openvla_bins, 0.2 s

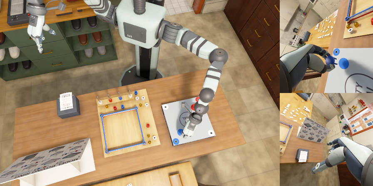R -382 -210 755, 1 40 92, -38 85 -37, 61, tips 13 -11 103, 13 89 104, 5 36 63, -8 34 55. L 251 218 1024, 2 40 92, 43 -83 35, 26, tips 13 -19 104, 20 -58 105, 5 -57 105, -8 -35 48. Base. Camera 1137, -1 -40 -92

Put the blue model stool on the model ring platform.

128 128 128 128 128 128 193 128 128 128 128 128 128 128 128 128 128 128 128 126 129 134 127 116 102 35 128 128 128 128 128 128 128 128 128 128 127 127 128 128 128
